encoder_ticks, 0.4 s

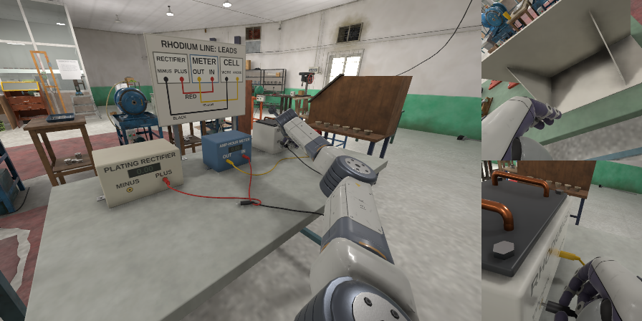R joints 107 83 -88 49 44 -71 85, 423 -901 31, 42 -22 -88, -35 -93 7, 0, tips 17 36 106, 18 57 108, 7 45 64, -11 43 57, -22 42 52. L joints 5 101 45 114 103 -97 31, 377 394 177, 0 0 -100, -100 0 0, 96, tips 15 12 123, 21 -106 124, 4 -106 125, -13 -107 122, -28 -104 102. Torso joints 387. Head -55 23. Camera 102 -76 334, 52 -76 -39, -82 -57 0
3267,2994,1047,2605,2554,1243,3014,0,17,36,106,18,57,108,7,45,64,-11,43,57,-22,42,52,2108,3195,2555,3342,3225,940,2404,96,15,12,123,21,-106,124,4,-106,125,-13,-107,122,-28,-104,102,387,1420,2312

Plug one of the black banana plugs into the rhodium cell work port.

3257,2950,1049,2549,2558,1257,3009,0,20,55,94,22,37,95,7,45,63,-10,43,56,-22,42,51,2104,3199,2553,3340,3225,944,2404,96,15,12,123,21,-106,124,4,-106,125,-13,-107,122,-28,-104,102,387,1420,2312
